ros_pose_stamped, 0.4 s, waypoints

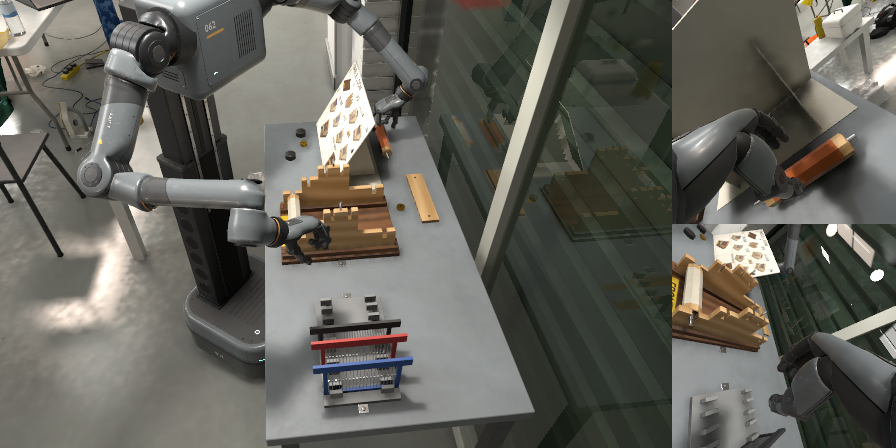R 520 -243 247, 36 18 -91, 9 97 22, 35, tips 17 21 123, 26 72 125, 6 72 124, -13 40 66. L 304 542 82, 0 -1 -100, 80 61 0, 58, tips 17 -10 124, 27 -84 125, 6 -84 125, -13 -40 67. Base. Camera 973 -886 1105, -37 61 -70, 85 52 0
right_pose: {position: {x: 0.5203, y: -0.2428, z: 0.2474}, orientation: {x: 0.064, y: 0.976, z: 0.102, w: 0.180}}
right_gripper: {position: 0.0346}
right_thumb: {thumb_x: 0.0169, thumb_y: 0.0211, thumb_z: 0.1233}
right_index: {index_x: 0.0258, index_y: 0.0723, index_z: 0.1247}
right_middle: {middle_x: 0.0056, middle_y: 0.0722, middle_z: 0.1244}
right_ring: {ring_x: -0.0131, ring_y: 0.0402, ring_z: 0.0665}
left_pose: {position: {x: 0.3041, y: 0.5422, z: 0.0817}, orientation: {x: 0.444, y: 0.896, z: -0.003, w: 0.003}}
left_gripper: {position: 0.0576}
left_thumb: {thumb_x: 0.0169, thumb_y: -0.0099, thumb_z: 0.1236}
left_index: {index_x: 0.0269, index_y: -0.0841, index_z: 0.1249}
left_middle: {middle_x: 0.0056, middle_y: -0.0840, middle_z: 0.1246}
left_ring: {ring_x: -0.0131, ring_y: -0.0402, ring_z: 0.0669}
base: {forward: 0.0000, left: 0.0000, turn_left: 0.000}

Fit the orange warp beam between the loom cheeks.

right_pose: {position: {x: 0.5202, y: -0.2427, z: 0.2475}, orientation: {x: 0.064, y: 0.976, z: 0.102, w: 0.180}}
right_thumb: {thumb_x: 0.0162, thumb_y: 0.0207, thumb_z: 0.1235}
right_index: {index_x: 0.0259, index_y: 0.0724, index_z: 0.1247}
right_middle: {middle_x: 0.0056, middle_y: 0.0731, middle_z: 0.1237}
right_ring: {ring_x: -0.0133, ring_y: 0.0399, ring_z: 0.0662}
left_pose: {position: {x: 0.3050, y: 0.5422, z: 0.0696}, orientation: {x: 0.444, y: 0.896, z: -0.003, w: 0.003}}
left_gripper: {position: 0.0409}
left_thumb: {thumb_x: 0.0174, thumb_y: -0.0189, thumb_z: 0.1231}
left_index: {index_x: 0.0269, index_y: -0.0796, index_z: 0.1249}
left_middle: {middle_x: 0.0056, middle_y: -0.0795, middle_z: 0.1241}
left_ring: {ring_x: -0.0131, ring_y: -0.0402, ring_z: 0.0659}
